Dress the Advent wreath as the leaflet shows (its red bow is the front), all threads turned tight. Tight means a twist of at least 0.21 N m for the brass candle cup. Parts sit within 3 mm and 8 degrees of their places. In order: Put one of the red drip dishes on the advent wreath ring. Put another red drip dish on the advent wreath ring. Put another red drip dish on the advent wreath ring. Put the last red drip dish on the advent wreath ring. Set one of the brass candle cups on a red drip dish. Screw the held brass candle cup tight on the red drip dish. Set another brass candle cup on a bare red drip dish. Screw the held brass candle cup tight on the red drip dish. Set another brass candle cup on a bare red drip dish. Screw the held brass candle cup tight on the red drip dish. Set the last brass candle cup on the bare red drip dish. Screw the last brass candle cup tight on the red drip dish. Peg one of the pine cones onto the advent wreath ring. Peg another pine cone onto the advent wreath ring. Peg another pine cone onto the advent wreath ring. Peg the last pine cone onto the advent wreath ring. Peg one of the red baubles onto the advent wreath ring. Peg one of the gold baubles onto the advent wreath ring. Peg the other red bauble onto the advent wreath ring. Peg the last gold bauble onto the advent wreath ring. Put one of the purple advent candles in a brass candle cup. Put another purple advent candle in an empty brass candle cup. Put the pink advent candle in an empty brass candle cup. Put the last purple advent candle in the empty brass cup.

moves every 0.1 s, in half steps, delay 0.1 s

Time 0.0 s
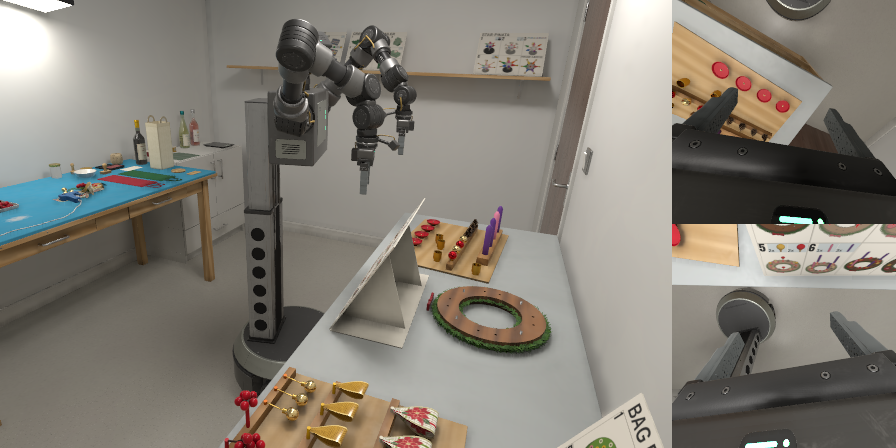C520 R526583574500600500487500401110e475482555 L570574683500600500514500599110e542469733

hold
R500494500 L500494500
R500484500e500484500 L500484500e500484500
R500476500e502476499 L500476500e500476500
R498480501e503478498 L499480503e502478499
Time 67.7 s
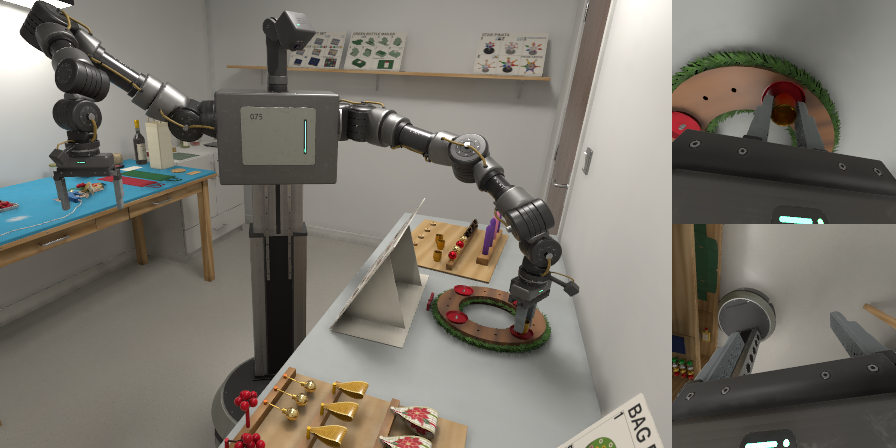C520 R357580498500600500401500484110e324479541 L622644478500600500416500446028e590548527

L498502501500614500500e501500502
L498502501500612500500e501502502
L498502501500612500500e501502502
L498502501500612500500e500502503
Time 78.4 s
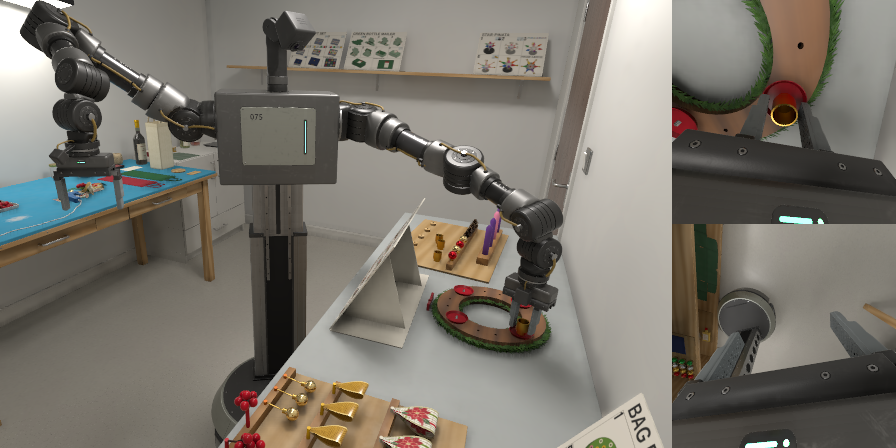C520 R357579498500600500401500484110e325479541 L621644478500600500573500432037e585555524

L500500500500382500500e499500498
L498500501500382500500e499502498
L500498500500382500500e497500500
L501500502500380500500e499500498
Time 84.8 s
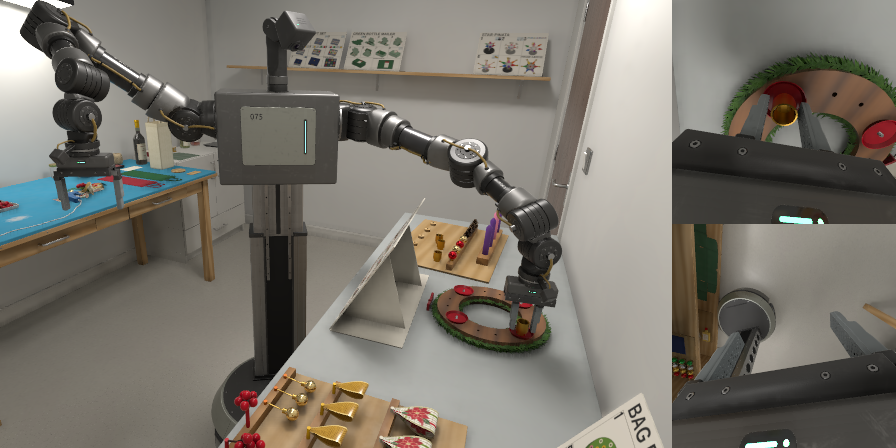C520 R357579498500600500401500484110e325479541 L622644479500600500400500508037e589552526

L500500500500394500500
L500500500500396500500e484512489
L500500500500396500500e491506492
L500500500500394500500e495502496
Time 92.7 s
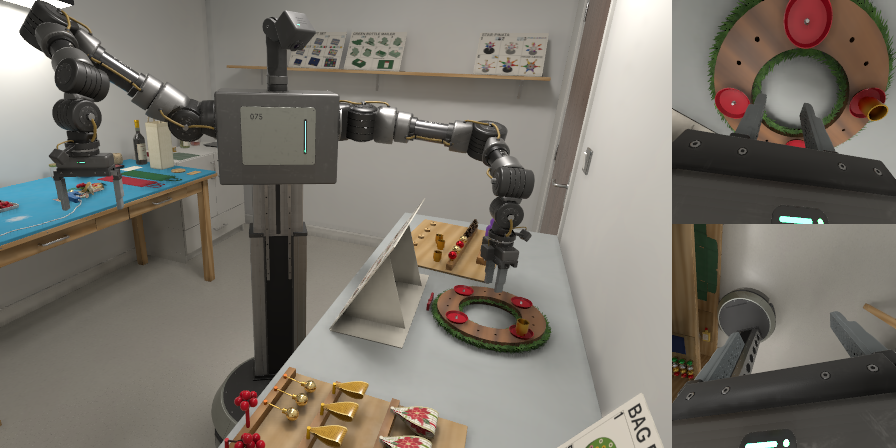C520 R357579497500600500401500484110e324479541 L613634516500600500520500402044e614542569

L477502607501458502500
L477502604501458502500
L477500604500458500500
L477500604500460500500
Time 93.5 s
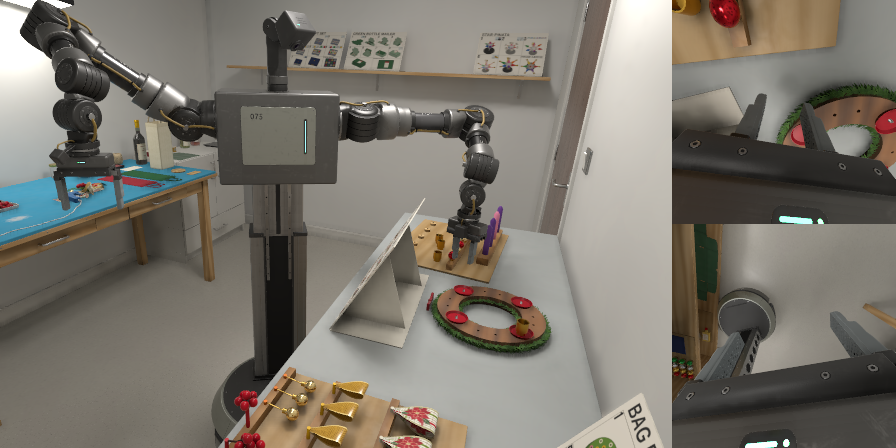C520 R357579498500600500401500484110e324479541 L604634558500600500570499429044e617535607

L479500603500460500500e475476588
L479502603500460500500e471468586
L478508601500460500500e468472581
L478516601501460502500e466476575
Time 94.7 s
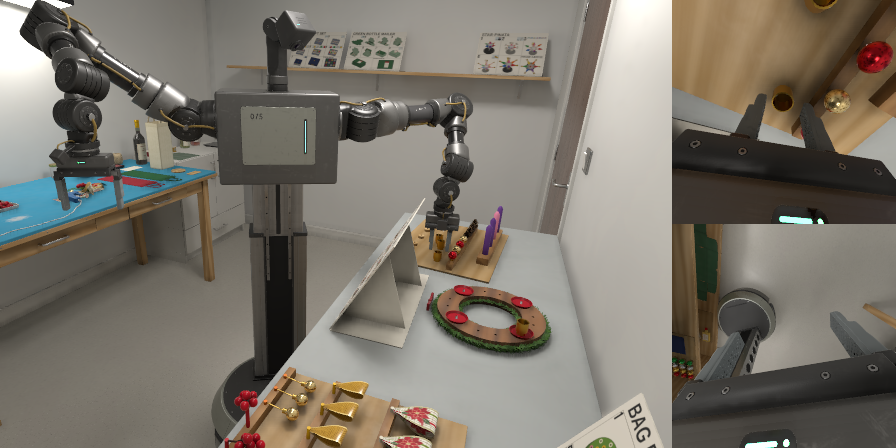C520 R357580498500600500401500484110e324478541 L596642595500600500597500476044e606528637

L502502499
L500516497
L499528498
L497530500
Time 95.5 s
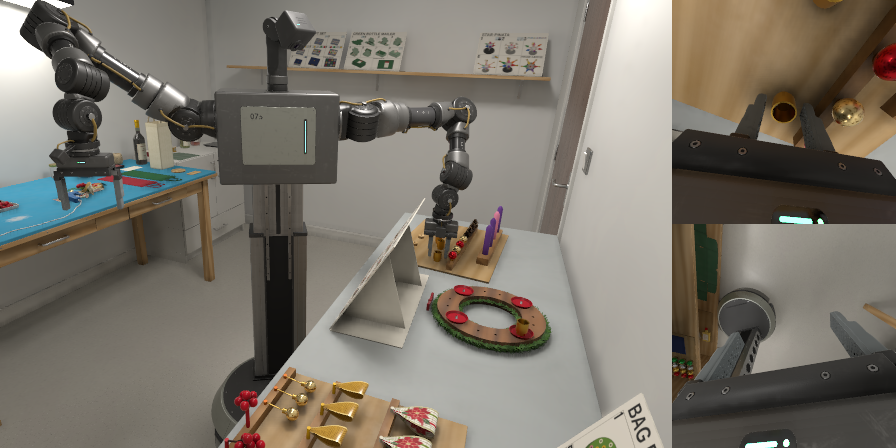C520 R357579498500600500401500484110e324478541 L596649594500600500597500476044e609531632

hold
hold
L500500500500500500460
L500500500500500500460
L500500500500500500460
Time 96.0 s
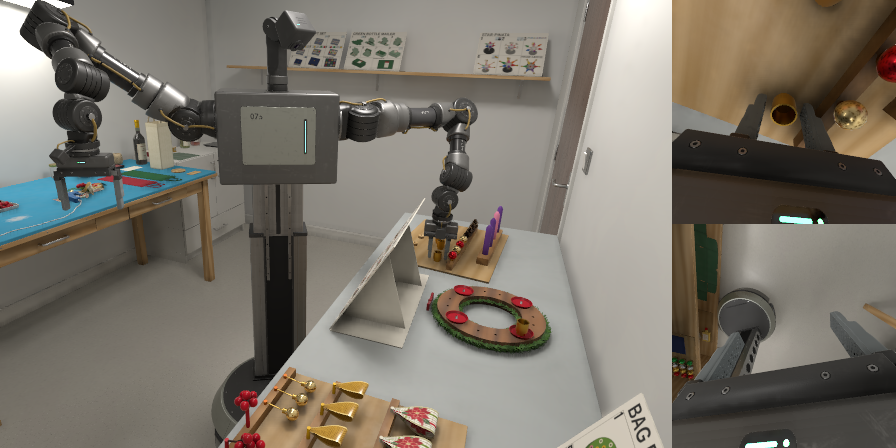C520 R357579498500600500401500484110e324478541 L596650594500600500597500476044e609531631

L500498500500500500469
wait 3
L500500500
hold
hold
L499468496500492500500
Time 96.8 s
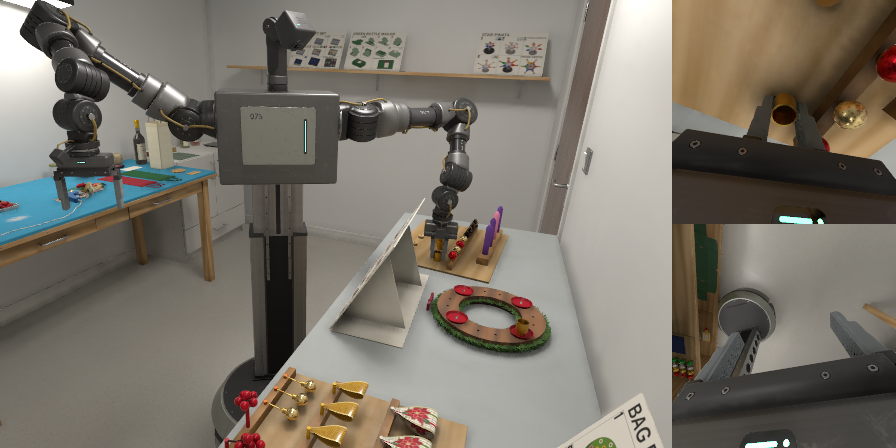C520 R357579498500600500401500484110e324478541 L596650594500600500597500476028e609531631

L499434488500482500500
L501418467500472500500e488478521
L502426442500466500500e505494486
L509452411501462502500e525510447
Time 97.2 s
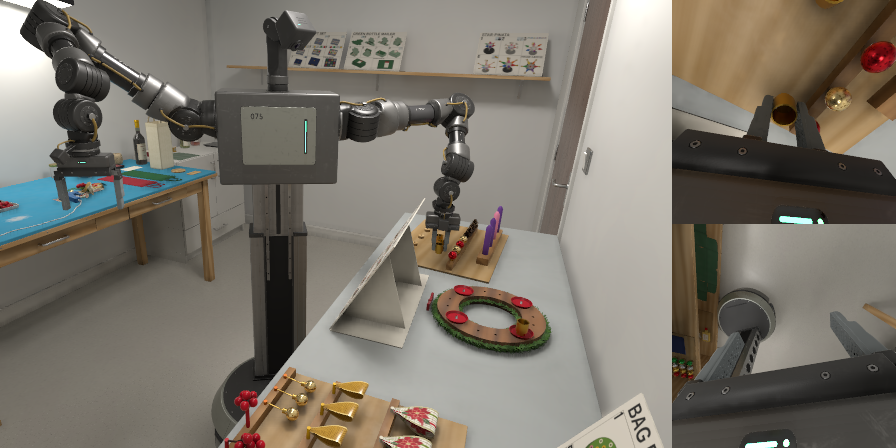C520 R357579498500600500401500484110e325478541 L596640592500600500599500486028e607528636

L518482393501460502500e537526413
L530500386501460502500e537534403
L538502390500460500500
L545498397499460498500
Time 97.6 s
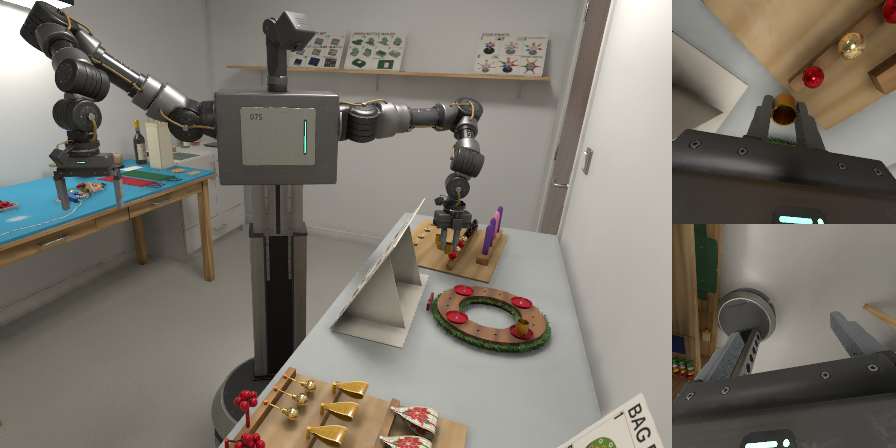C520 R357579497500600500401500484110e324479541 L600634572500600500599500514028e613532622

L549498402499462498500
L556498401499462498500
L562500402502460499500
L567500403502460499500
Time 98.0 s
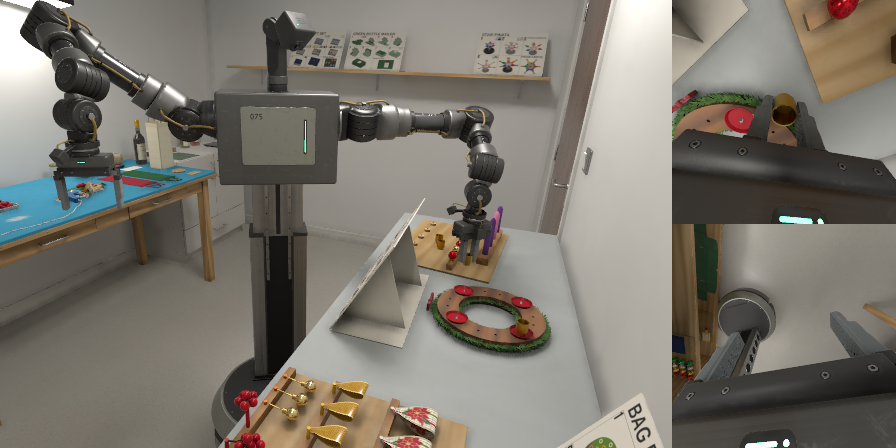C520 R357579498500600500401500484110e324479541 L610634552500600500592500540028e617536605

L568500407499462498500
L569500409499462498500
L569500412499462498500
L571502410499460498500e488514397
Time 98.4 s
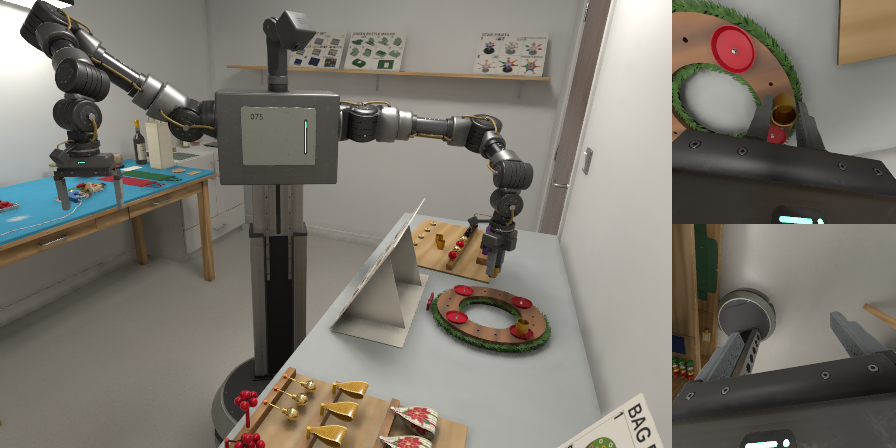C520 R357579497500600500401500484110e324479541 L624634532499600500577500564028e617541587

L568510417500462497500
L551524438500468497500
L529538469500476497500
L513530490499486498500
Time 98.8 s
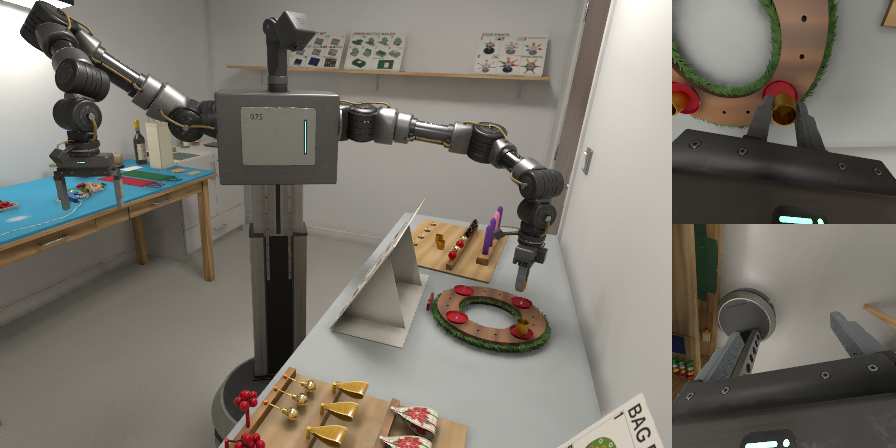C520 R357580497500600500401500484110e324479541 L636636516499600500558500582028e614544567

hold
hold
hold
hold
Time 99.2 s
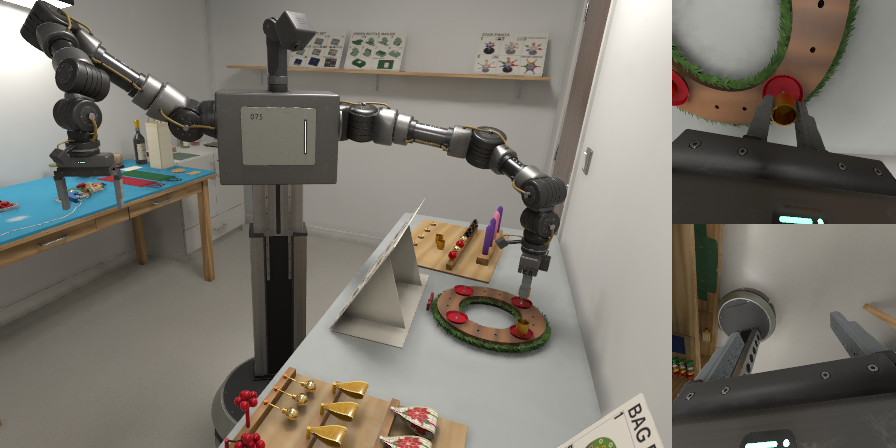C520 R357579498500600500401500484110e325479541 L638640515500600500553500585028e613546565

hold
L497508500
L494514499
L494516499
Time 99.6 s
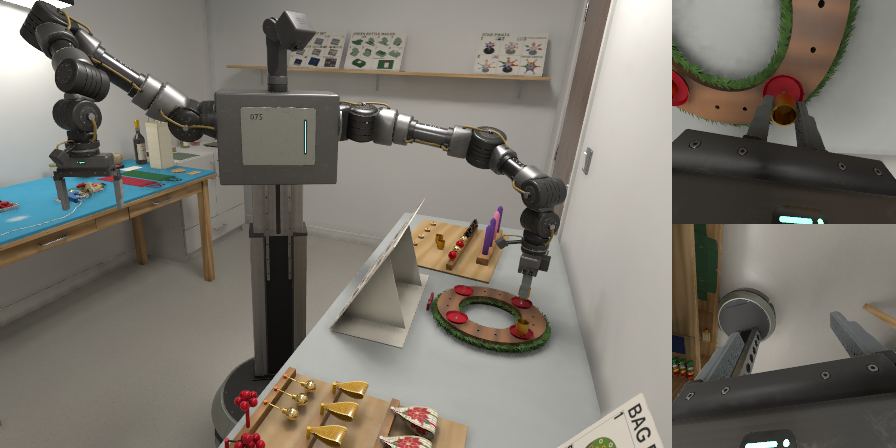C520 R357579497500600500401500484110e325479541 L638640515500600500553500585028e613547565

L497514500
L500512500
L500510500
hold
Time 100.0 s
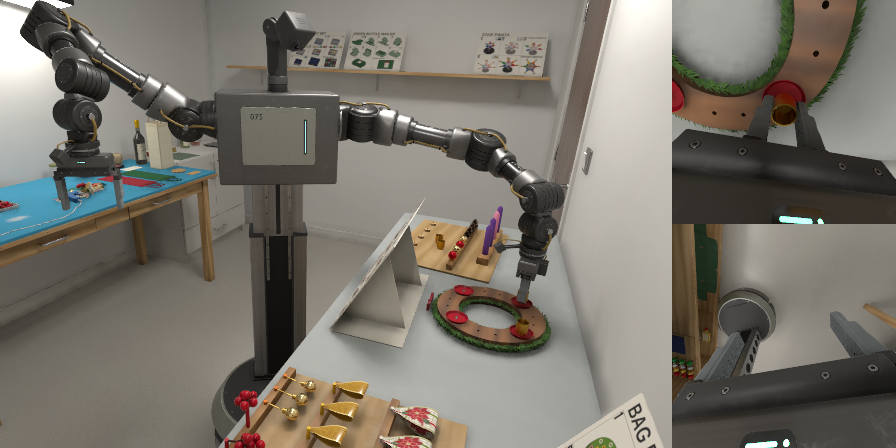C520 R357579498500600500401500484110e325479541 L637644515500600500553500585028e612548564

hold
hold
L499504498500544500500
L499504498500590500500
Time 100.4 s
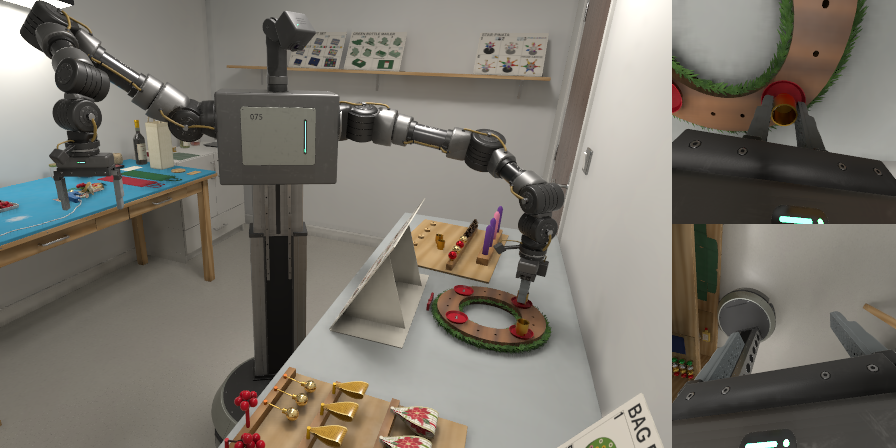C520 R357579498500600500401500484110e325479541 L637644515500600500554500584028e612548564

L499504498500614500500
L499504498500614500500e501486492
L499504498500616500500
L500504500500616500500
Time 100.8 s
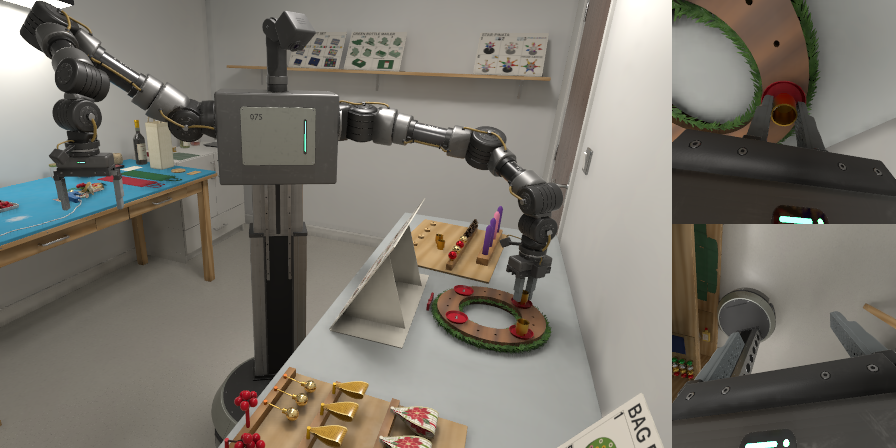C520 R357579498500600500401500484110e325479541 L637644515500600500597500523028e612547563

L500504500500618500500
L500504500500618500500
L500502500500618500500
L500502500500616500500e500484493
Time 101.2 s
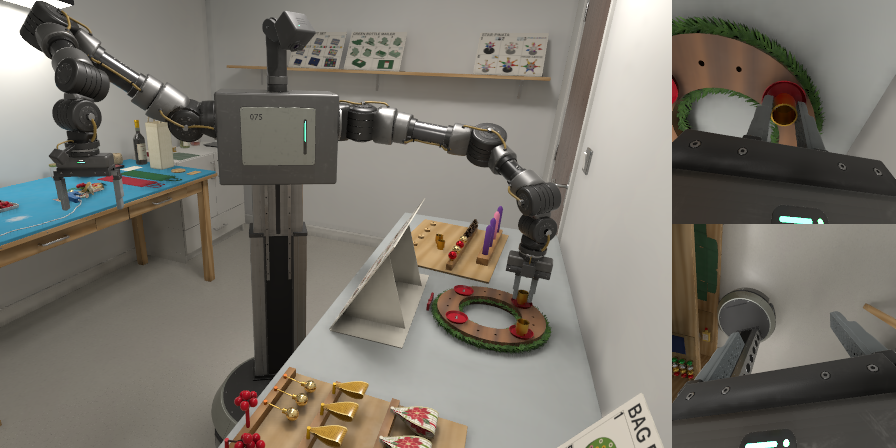C520 R357580498500600500401500484110e325479541 L637644515500600500584500446028e612544562

L502502499500616500500
L502502499500614500500
L502502499500616500500
L502502499500616500500
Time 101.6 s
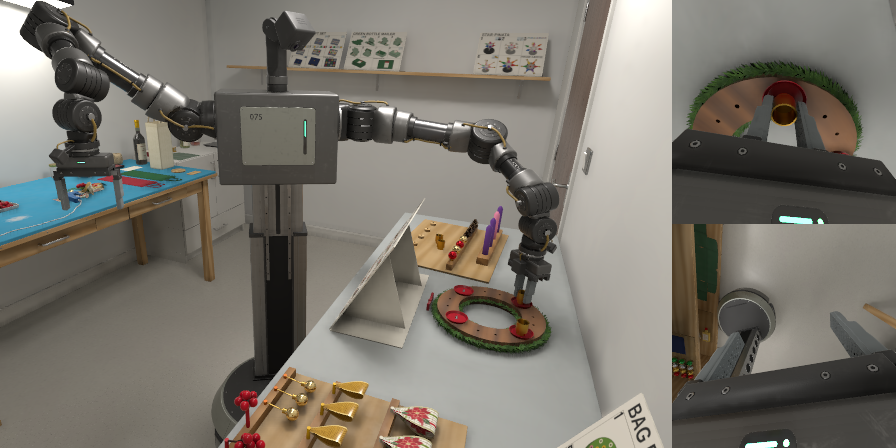C520 R357579498500600500401500484110e325479541 L637644515500600500519500402028e612542561

L502502499500614500500e500504500
L500502497500616500500
L500502497500614500500
L500502497500616500500e499502498
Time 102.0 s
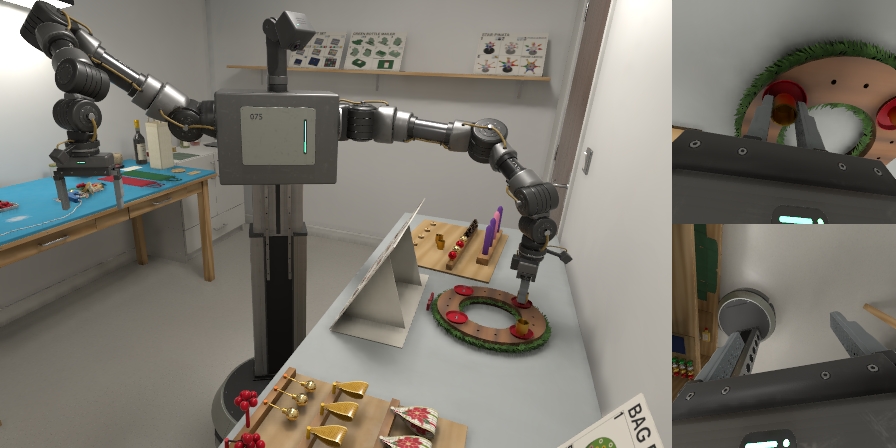C520 R357579498500600500401500484110e325479541 L637644515500600500442500419028e612541561

L500502497500614500500
L500502497500614500500e500506500
L500502497500614500500
L500502497500616500500e499500498
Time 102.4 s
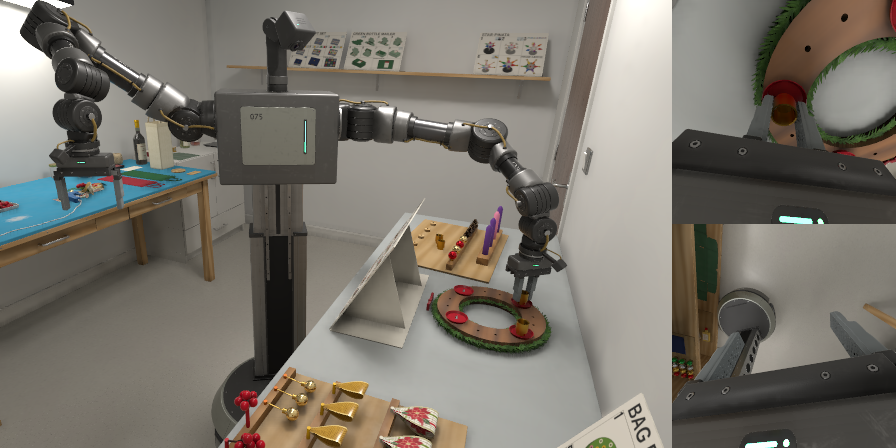C520 R357579498500600500401500484110e325479541 L637644515500600500401500485028e612541561

L500502497500616500500
L500502497500616500500e500506500
L500502497500614500500
L500502497500606500510
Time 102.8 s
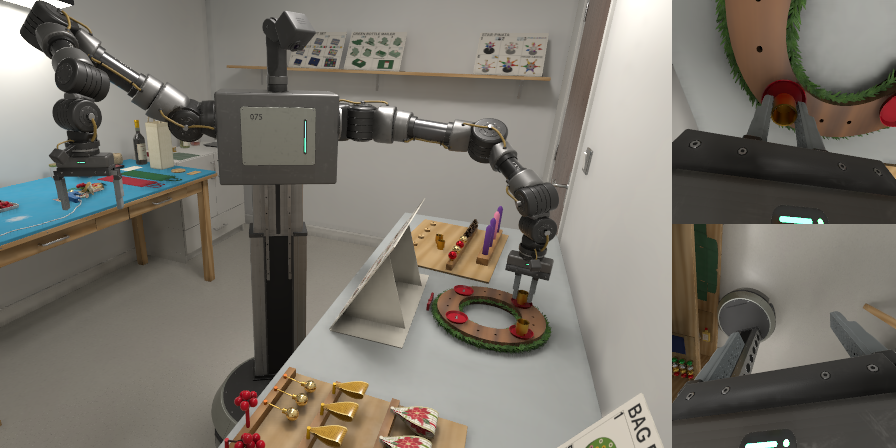C520 R357579498500600500401500484110e325479541 L637644515500600500421500561028e612541561

L499502498500568500509
L499502498500530500500
hold
hold
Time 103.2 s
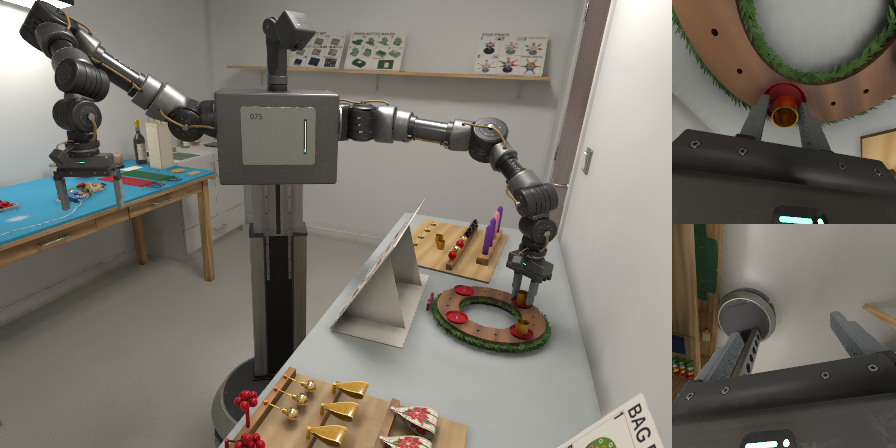C520 R357580497500600500401500484110e324479541 L637644514500600500452500588037e612540560

hold
hold
L500500500
hold
hold
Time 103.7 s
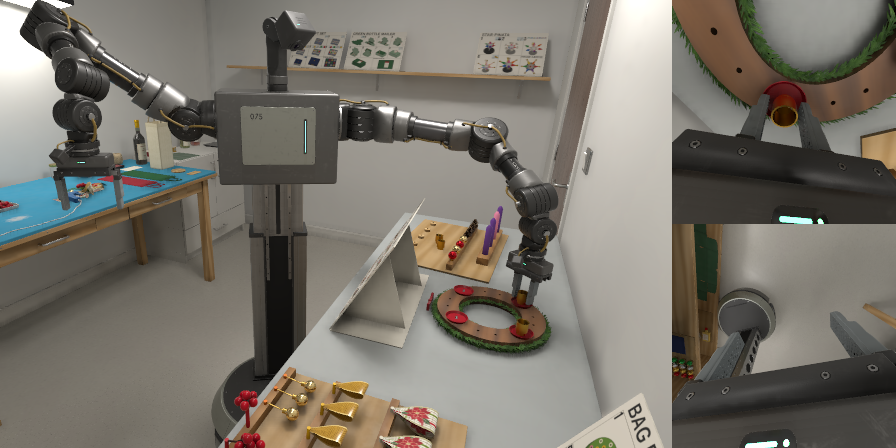C520 R357579498500600500401500484110e324478541 L637644515500600500452500588037e612540560

hold
L500500500500454500500
L500500500500408500500
L500500500500384500500
L500500500500382500500
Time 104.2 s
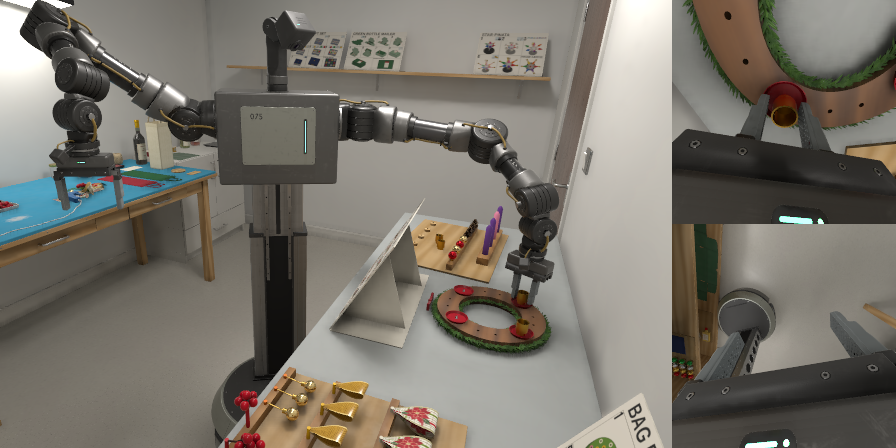C520 R357579498500600500401500484110e324478541 L637644515500600500428500569037e612542560

L500500500500384500500
L500500500500382500500
L501500502500382500500
L501500502500382500500
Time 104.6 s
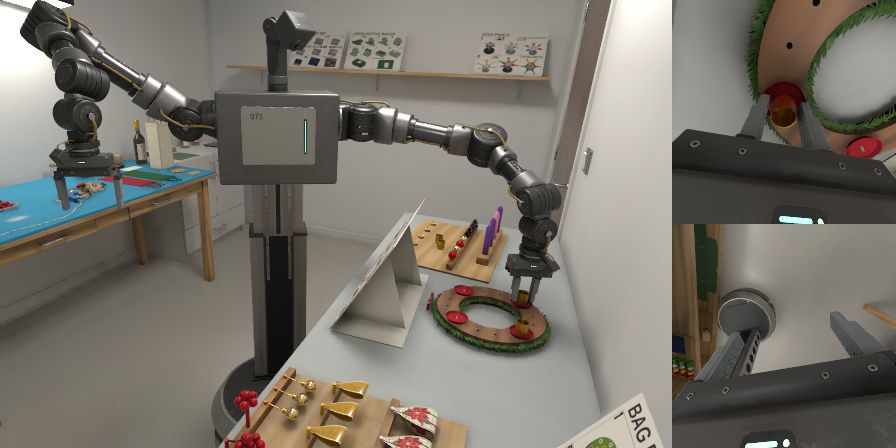C520 R357579498500600500401500484110e324478541 L637644514500600500400500494037e612545562

L500500500500382500500e499502506
L498500501500382500500
L499498498500382500500
L500500500500382500500
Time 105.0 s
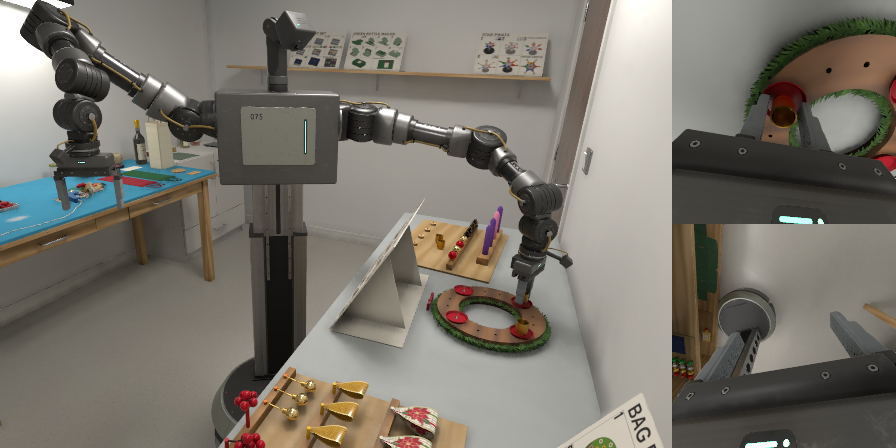C520 R357579498500600500401500484110e324479541 L637644514500600500437500423037e612546563

L500500500500382500500
L498500501500382500500
L500500500500382500500
L500500500500382500500
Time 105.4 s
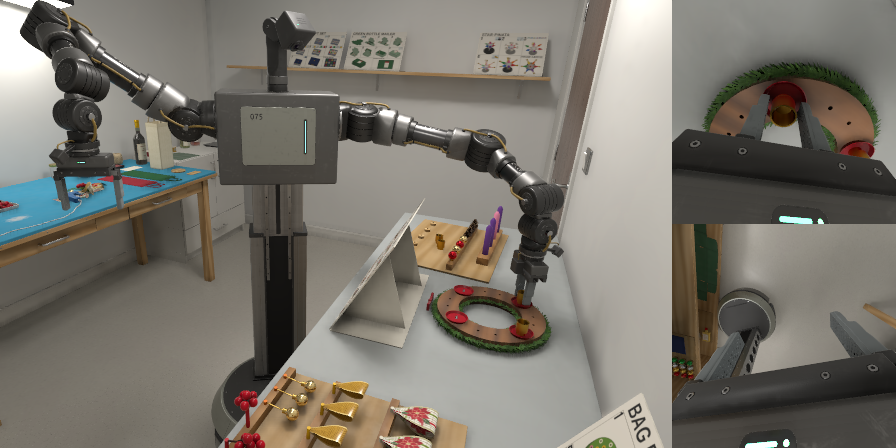C520 R357579498500600500401500484110e325479541 L637644515500600500514500401037e612549564

L500500500500382500500
L500500500501382502500
L500500500501382502500
L500500500500384500500
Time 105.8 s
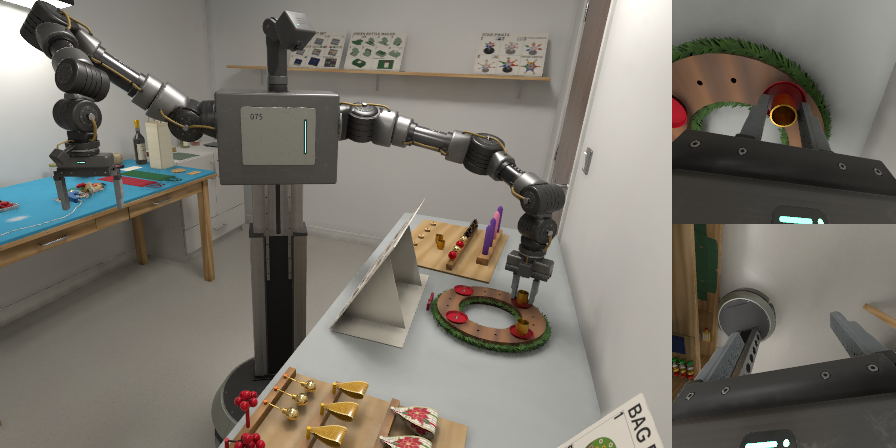C520 R357579498500600500401500484110e325479541 L637644515500600500583500444037e612552564

L500500500500382500500e500504503
L498500501500382500500
L500498500500380500500
L500498500500382500500
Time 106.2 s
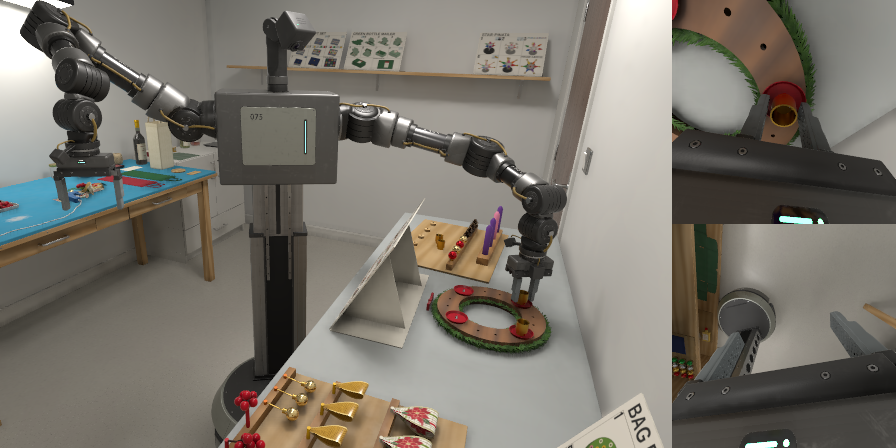C520 R357579498500600500401500484110e325479541 L637645515500600500597500523037e612553565

L500500500500384500500
L500500500500384500500
L500500500500382500500
L498500501500390500500
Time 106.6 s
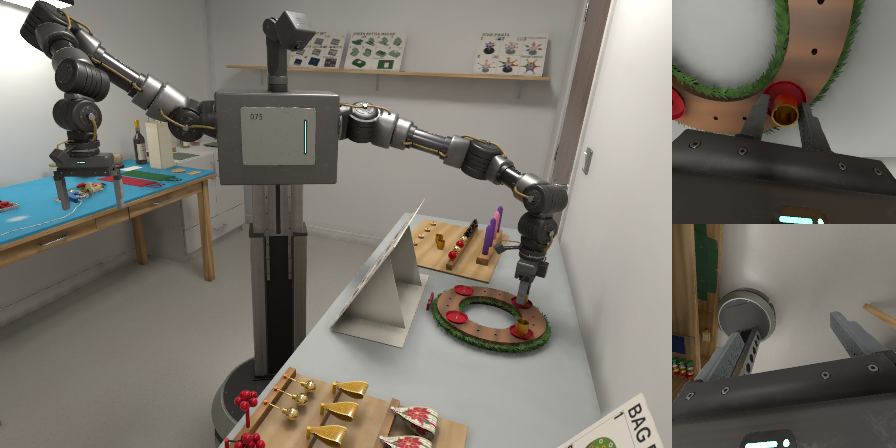C520 R357579498500600500401500484110e325479541 L637644514500600500549500587037e611556565

L500500500500428500500
L500500500
hold
L500500500500500500482
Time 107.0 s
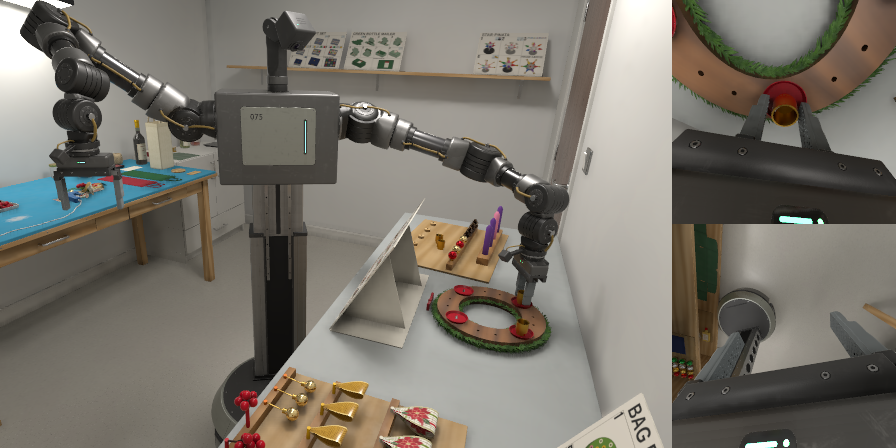C520 R357579498500600500401500484110e325479541 L637644515500600500498500600037e611557565

hold
hold
L499500498
hold
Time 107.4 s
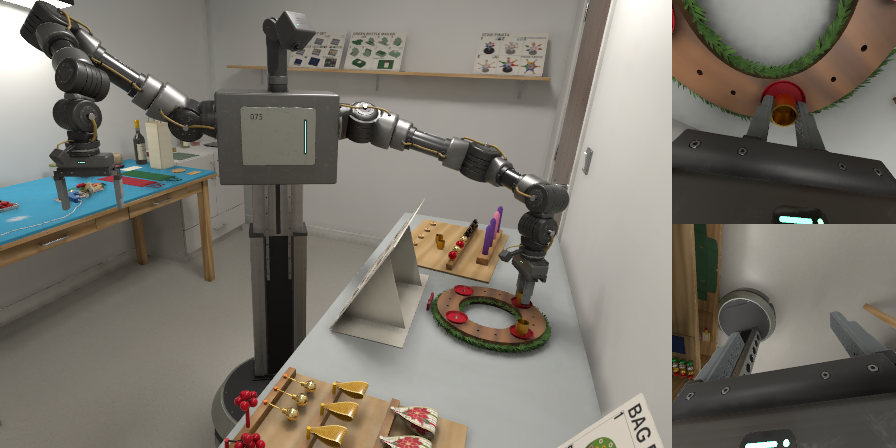C520 R357579498500600500401500484110e325479541 L637644515500600501498499600028e611557565

hold
L499500498498546501500
L499500498498592501500
L499500498500616500500e503484498
L499500498500620500500
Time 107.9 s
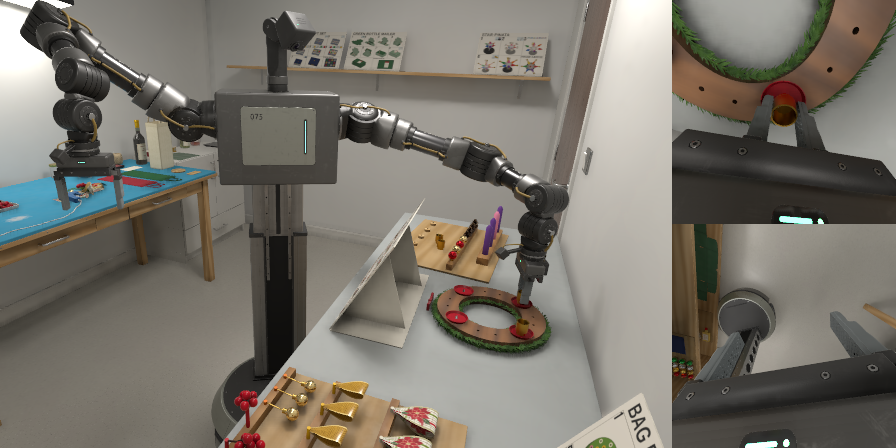C520 R357579498500600500401500484110e325479541 L637644515500600500528500596028e611557565

L499500498500618500500
L499500498500618500500
L499500498500618500500
L500500500500618500500
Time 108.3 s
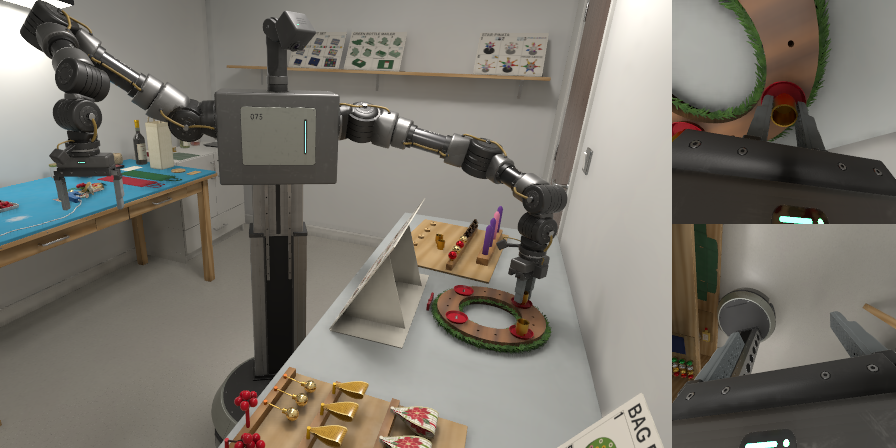C520 R357579498500600500401500484110e325479541 L637644515500600500590500544028e611554565

L500500500500618500500
L500498500500618500500
L500498500500616500500
L500498500500616500500e502482496
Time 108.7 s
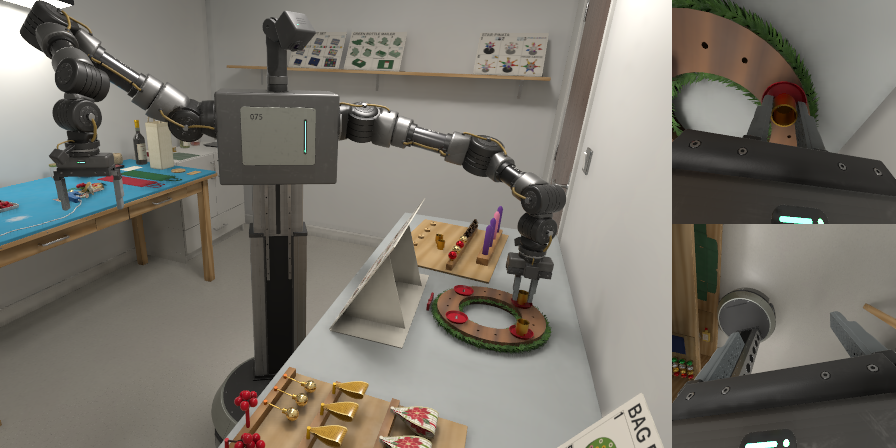C520 R357579498500600500401500484110e324479541 L637644515500600500593500463028e612552565

L502498499500618500500
L502498499500620500500
L500498497500618500500
L500498497500618500500
